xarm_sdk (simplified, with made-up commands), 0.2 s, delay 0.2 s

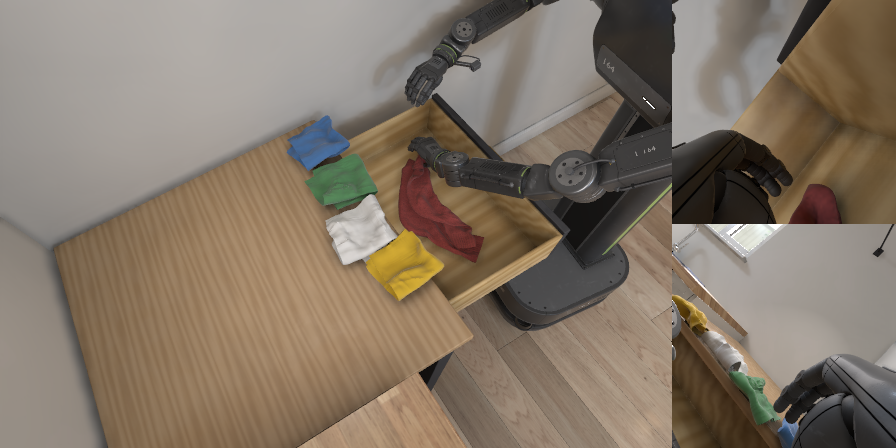R 410 -316 887, 59 26 -76, 65 40 64, 34, tips 12 16 105, 18 62 105, 3 62 105, -10 63 102, -23 64 92. L 412 -269 710, 11 -38 -92, 5 93 -38, 40, tips 12 -13 104, 18 -66 105, 3 -66 105, -11 -66 103, -23 -67 92. Base. Camera 873 429 1802, -11 -48 -87, -92 38 -9
right.set_servo_cartesian([410.4, -315.7, 886.8, 139.8, 4.0, 118.5])
right.set_gripper_position(358)
right.move_thumb(12.3, 15.9, 104.7)
right.move_index(18.0, 62.5, 105.5)
right.move_middle(3.2, 62.4, 105.4)
right.move_ring(-10.4, 63.0, 102.4)
right.move_little(-23.4, 64.4, 91.8)
left.set_servo_cartesian([412.1, -268.9, 709.6, -157.7, 7.2, 179.7])
left.set_gripper_position(426)
left.move_thumb(12.4, -12.7, 104.5)
left.move_index(17.5, -65.8, 105.3)
left.move_middle(3.0, -65.6, 105.1)
left.move_ring(-10.6, -66.1, 102.5)
left.move_little(-22.7, -67.3, 91.6)
base.move(0.0, 0.0, 0.0)

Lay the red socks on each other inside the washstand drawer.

right.set_gripper_position(360)
right.move_thumb(12.4, 16.0, 104.7)
right.move_index(17.9, 62.0, 105.4)
right.move_middle(3.2, 61.9, 105.4)
right.move_ring(-10.4, 62.5, 102.4)
right.move_little(-23.3, 63.7, 91.8)
left.set_servo_cartesian([423.9, -257.1, 731.6, -164.7, 4.5, 179.2])
left.set_gripper_position(425)
left.move_thumb(12.5, -12.0, 104.5)
left.move_index(17.5, -66.2, 105.2)
left.move_middle(3.0, -65.4, 105.4)
left.move_ring(-10.6, -66.2, 102.5)
left.move_little(-22.7, -67.5, 91.6)
